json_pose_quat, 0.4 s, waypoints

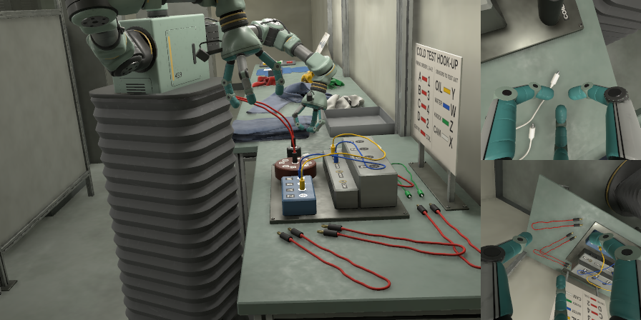R 476 -290 365, 26 -5 -97, -32 94 -13, 100, tips 0 -58 147, 50 29 147, -50 29 146. L 318 427 95, -18 -36 -91, -80 -49 35, 26, tips 0 21 132, 18 -10 133, -18 -10 132. Base. Camera 971 -1270 561, -46 84 -29, 88 46 -8
{"right": {"position": [0.476, -0.290, 0.365], "rotation": [0.124, -0.171, 0.976, -0.045], "gripper": 0.100, "thumb": [0.000, -0.058, 0.147], "index": [0.050, 0.029, 0.147], "middle": [-0.050, 0.029, 0.146]}, "left": {"position": [0.318, 0.427, 0.095], "rotation": [0.206, 0.863, -0.461, 0.007], "gripper": 0.026, "thumb": [0.000, 0.021, 0.132], "index": [0.018, -0.010, 0.133], "middle": [-0.018, -0.010, 0.132]}, "base": [0.000, 0.000, 0.000]}

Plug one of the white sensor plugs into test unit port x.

{"right": {"position": [0.476, -0.290, 0.366]}, "left": {"position": [0.319, 0.437, 0.037], "rotation": [0.303, 0.926, -0.214, -0.068], "index": [0.018, -0.010, 0.132]}}
